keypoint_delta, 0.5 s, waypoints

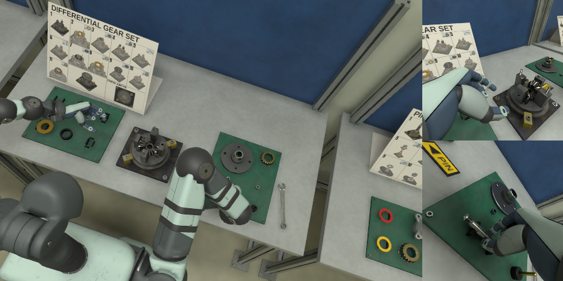R 207 1150 336, 0 100 0, 31 0 95, 0, tips 12 30 104, 13 47 105, 5 37 58, -8 34 52. L -236 995 521, 66 67 -35, -47 0 -88, 22, tips 12 -15 104, 13 -63 105, 5 -37 62, -8 -34 56. Base. Camera 2039, 12 89 43, 99 -13 0

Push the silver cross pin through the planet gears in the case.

R501500500498501501498501501t501512496i502488495m500500497r500500497 L500500500t500500500i500499500m500500500r500500501 B500500500
